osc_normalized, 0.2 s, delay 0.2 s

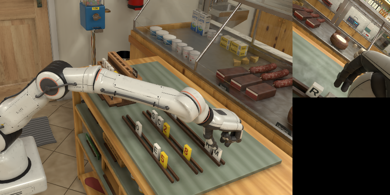R 756 -398 101, 24 0 -97, 97 2 24, 23, tips 21 44 176, 34 89 178, 9 89 178, -14 57 94, -30 55 85. Base. Camera 86 -1033 784, 42 75 -51, 89 -45 6

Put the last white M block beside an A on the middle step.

[-0.002, 0.002, 0.006, 0.000, 0.000, 0.000, 0.65, 0.000, 0.000, 0.000, 0.000, 0.000, 0.000, 0.000, 0.000, 0.000, 0.000, 0.000, 0.000, 0.000, 0.000, 0.000, 0.000, 0.000, 0.000]
